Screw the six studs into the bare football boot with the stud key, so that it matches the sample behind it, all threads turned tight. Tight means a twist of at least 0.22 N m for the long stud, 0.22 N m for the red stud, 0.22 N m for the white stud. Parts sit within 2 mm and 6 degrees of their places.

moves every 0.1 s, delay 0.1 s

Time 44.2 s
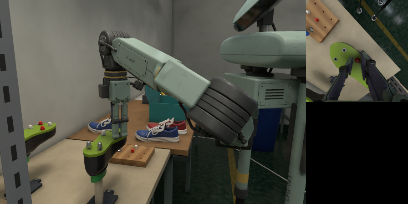C511 R473553415500600500550500414021e530523352

R500486509500494504500
R501489520500489508500
R502493528501486510500
R502496530502485510500
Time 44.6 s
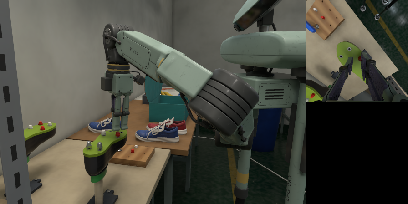C511 R473548419494600500558503418021e531519354

R502499532504485510500e496492507
R502500534505485509500e489499506
R503502535507485508500e482505506
R503504534508485507500e481505507
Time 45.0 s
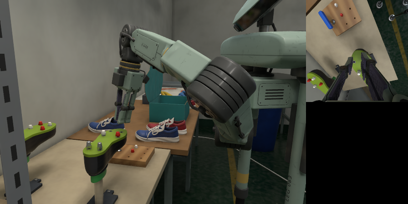C511 R474547433479598501573516434021e529515357

R503506534509485505500e477507509
R503508535509485503500e471510511
R503511535509485501500e468512514
R503514535509484499500e469510517
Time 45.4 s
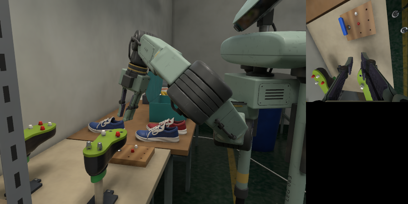C511 R475550447471596506584528454021e519517361

R503516533508484498500e471510518
R503519531507484496500e475506518
R503523528506484494500e474510519
R503526525505484493500e474512519
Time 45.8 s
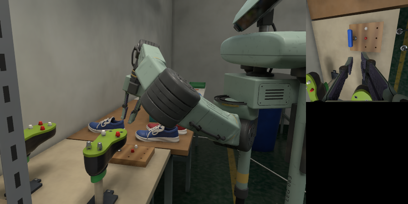C511 R476557462472595510593530478021e507521369

R503528521503485492500e479509518
R502529517501485491500
R502529512500486490500
R502530509498486489500
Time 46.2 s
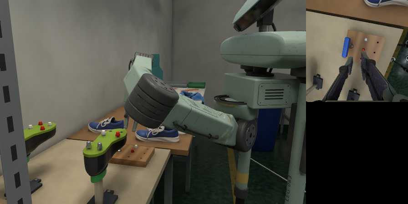C511 R477568471481598508598519502021e498524377

R502529505497486489500
R501526503497487491500
R501522501497490493500
R500517500498494495500
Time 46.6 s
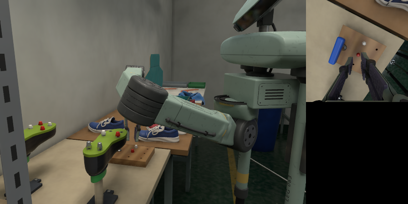C511 R478581474495600502598504521021e493525383

R501510500499497498500
hold
R500500500500500500500
hold
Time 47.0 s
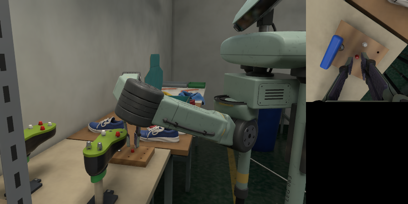C511 R478586474500600500596500527021e491526384

R500501500
R500507500
R500514500
R500516500
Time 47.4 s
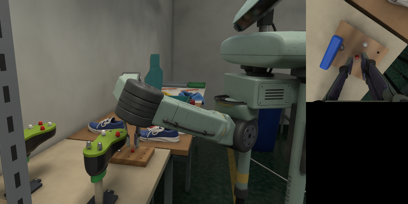C511 R478587474500600500596500527021e491527384

R500513500
R500508500
hold
hold
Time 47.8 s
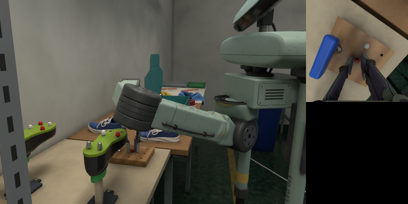C511 R478592474500600500596500527021e490529384

R500500500500500500487
hold
hold
hold
hold
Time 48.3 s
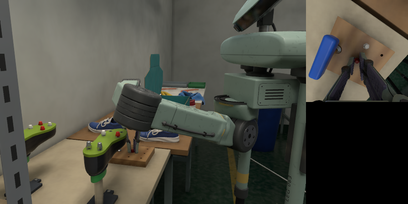C511 R478592474500600500596500527013e490529384

hold
R500499500
R500493500
R500485500501499501500
R500476500503494505500e507493494
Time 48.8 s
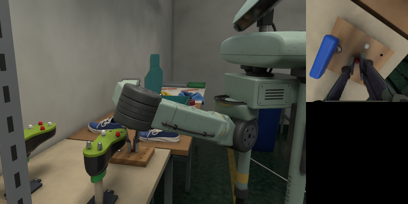C511 R478591474500600500596500527012e490529384

R499470499505489508500e507500489
R498466497506487510500e509499487
R497465495507487510500
R497463493507486509500e516488485
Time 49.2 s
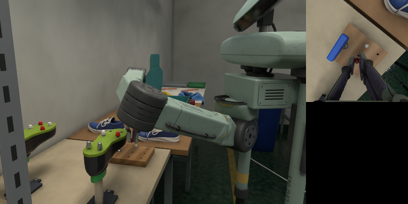C511 R478579473489599506592507540012e494527380

R496463490507485508500e511499486
R494463484506484506500e511501486
R493464480505484505500e516495485
R492464475504483503500e520489485
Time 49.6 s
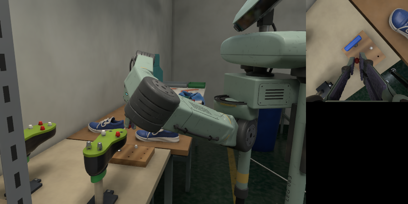C511 R476563469475596512579513560012e500525374

R491467470503482501500
R489472465501482498500
R489477462500483496500
R490482462499484493500
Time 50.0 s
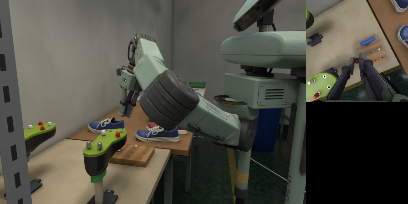C511 R472549456471595509561511578012e509521367

R490487463499484491500e517491492
R490492464498485490500e516490494
R491497465498486489500
R492502469499487488500
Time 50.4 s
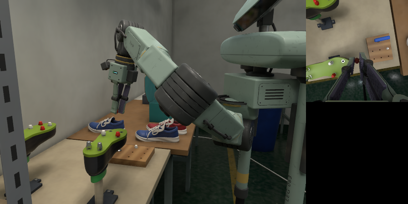C511 R468543440481598503542505590012e516518363

R493506473499488488500
R495510482499491491500
R498513491500494494500
R499509498
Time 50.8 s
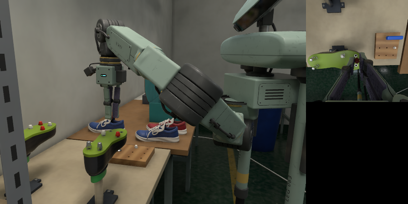C511 R465545429498600500527500596012e517518362

R500504499
hold
R500500500
hold
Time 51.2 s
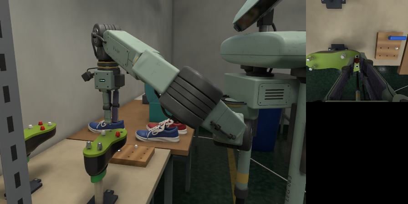C511 R465547428500600500525500597012e517519361

R500505500
R500511500
R500512500
R500510500
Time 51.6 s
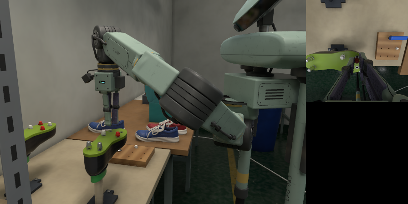C511 R465550428499600500525500597012e517520361

R500507500
R500504500
R500503500
R500503500500501499500
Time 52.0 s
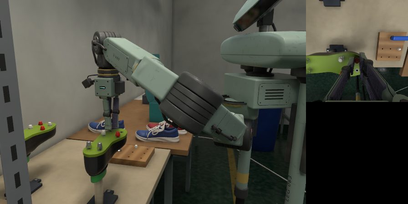C511 R465553428499600500525500597012e517522360

R500502500499517499500
R500501500500538500500e494508500
R500501500500551500500e495508499
R500501500500553500500e499503499
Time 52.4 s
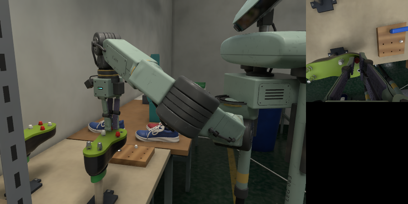C511 R465553428500600500550500587012e516524360

R499501500500553500500e503497500
R499501500500553500500e501499500
R499501499500553500500e500500500
R499501499500554500500e499501500
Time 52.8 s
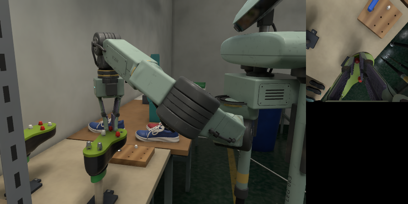C511 R465553428500600500596500527012e516524360

R499501500500554500500e499502500
R499501500500553501500e500500500
R499501500500553501500e501498500
R499501500500552500500e501498500
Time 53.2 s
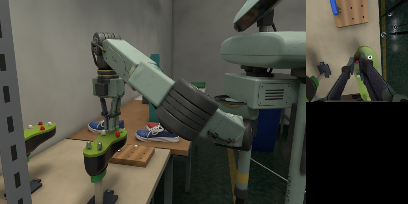C511 R465553428500600500587500451012e515525360

R499501500500536500500
hold
R499501500500503501500
hold
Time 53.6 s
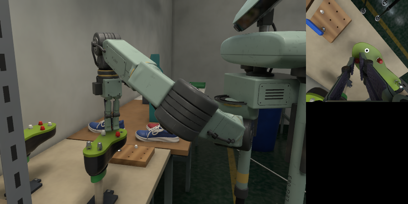C511 R466553428500600500551500414012e515525360

R500500500500500500500
hold
hold
hold
R500500500500500500510
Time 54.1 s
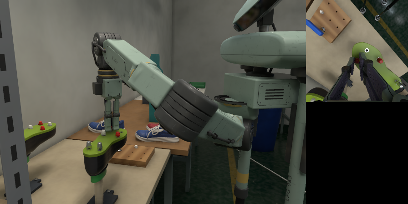C511 R466553428500600500550500414012e515525360

R500500500500500500509
hold
hold
hold
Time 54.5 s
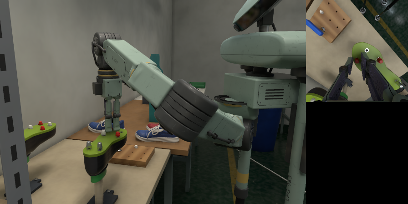C511 R466553428500600500550500414022e515525360

R499496500500499500500
R499488500500498501500
R501486506500495504500
R504490516501490508500
R506495525502487510500
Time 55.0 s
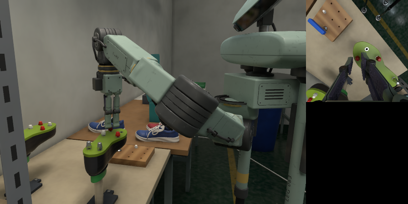C511 R465550429498600500554501416022e516523361

R507499528503486510500
R507502529504485509500
R508503530506485509500
R508504531507485508500e491502505
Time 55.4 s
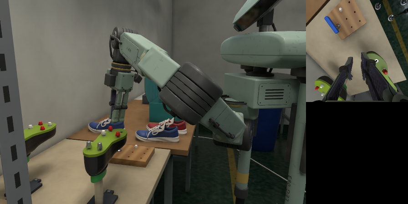C511 R468549440483599502569513429022e517517363

R509506532508485506500e484508507
R508508532509485504500e480511509
R509508534510485503500e479509511
R509510533509484501500e475511514
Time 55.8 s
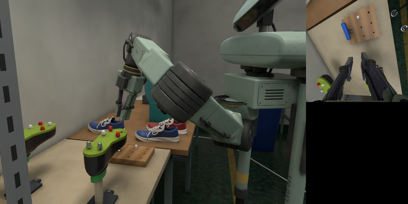C511 R472551454473596507581527448022e512518366

R509513533509484498500e479506516
R509516532508484497500e479506518
R509517530507484496500e477508520
R509520528506484494500e478508521
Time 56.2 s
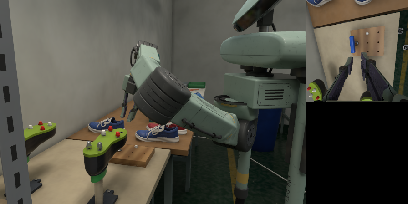C511 R475557468471595512591531472022e503521373

R508522525505485492500e476514523
R507524523503485491500e476515523
R506525519500485490500e482508522
R505527515498485490500
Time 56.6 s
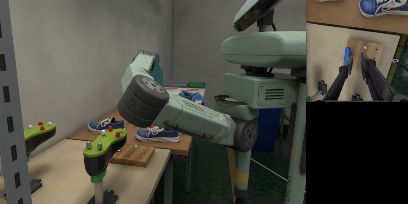C511 R479566479479597512597522495022e492526383

R504528511497486490500
R503527507497487490500
R502526504496487491500
R502522502496489493500
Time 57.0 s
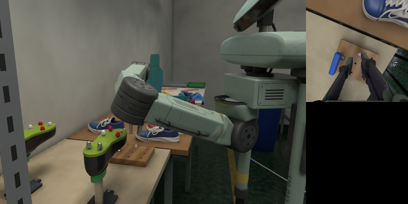C511 R480578484492600505598507516022e487527391

R501518501497493495500
R500511500498497497500
R500504500
R500501500500500500500
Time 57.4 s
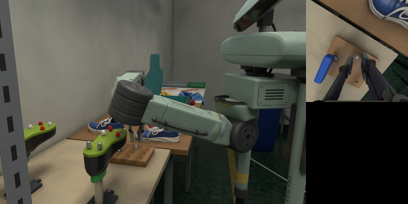C511 R481585485500600500596500527022e485529395

hold
hold
R500505500
R500513500
R500516500
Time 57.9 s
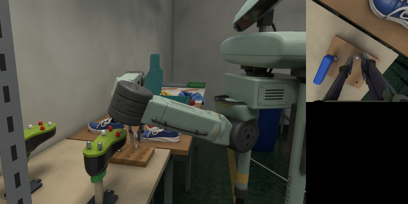C511 R481586485500600500596500527022e485529395

R501514500
R501508500
R500503500
hold
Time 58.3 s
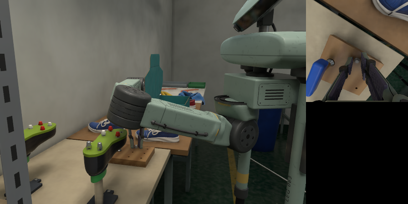C511 R481592485500600500596500527022e484532394

hold
R500500500500500500487
hold
hold
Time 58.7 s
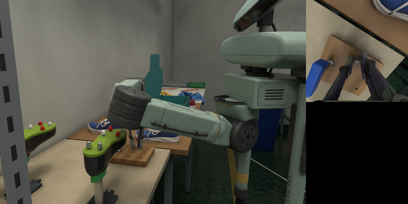C511 R481592485500600500596500527018e484532394

hold
hold
hold
R500498500501499500500
R500491500501499500490
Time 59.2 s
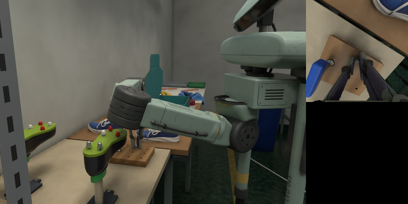C511 R481592485500600500596500527013e484532394

R500483500501497502500
R499474498504493506500
R499468495506489508500e513487483
R498465490508487509500e511499479
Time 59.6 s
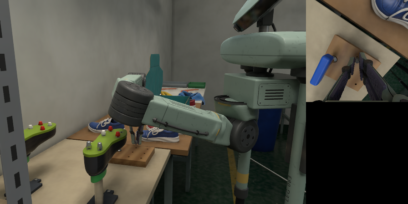C511 R481586484496600503595503532011e486528392

R497467486507486509500e511502477
R496469480507485508500
R496469474506485507500
R495470469505484506500
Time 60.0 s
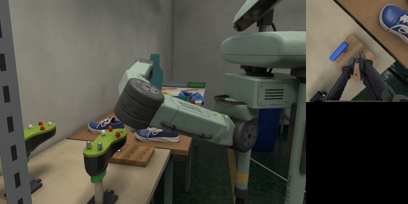C511 R480571479481598511585510551011e492527382

R495472465504483504500
R495474462503483502500
R494475459502482500500
R494478458500482498500
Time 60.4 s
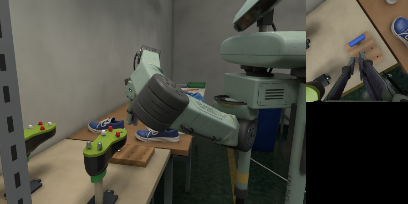C511 R478559464472595512570512571011e505524369

R495481457499483495500e522498483
R496484460498484492500e522494486
R496486462498485490500e523489490
R496488463498485489500
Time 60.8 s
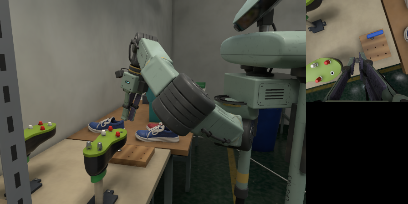C511 R476550446476597506550508586011e515522361

R496491465499486489500
R496493467499488489500
R497496472499489489500
R499502481499492491500
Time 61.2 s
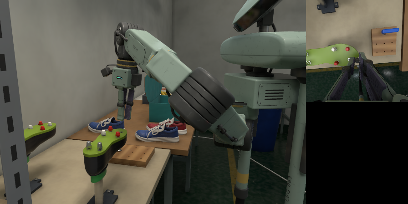C511 R475546431491600501533502594011e522520358

R499508491499495495500
R500506497
R500502499500499499500
hold
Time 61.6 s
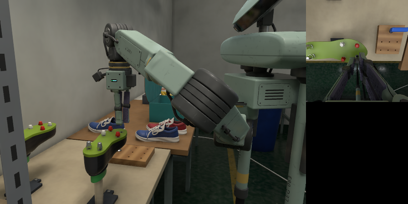C511 R474548426500600500525500597011e523520357

R500500500500500500500
R500502500
R500507501
R500512501
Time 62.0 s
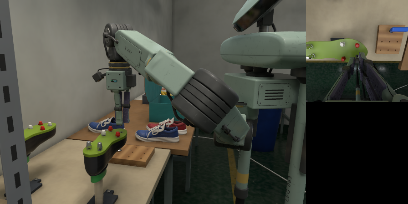C511 R474548426500600500524500597011e523520357

R500511500
R500509499
R500506500
R500504500
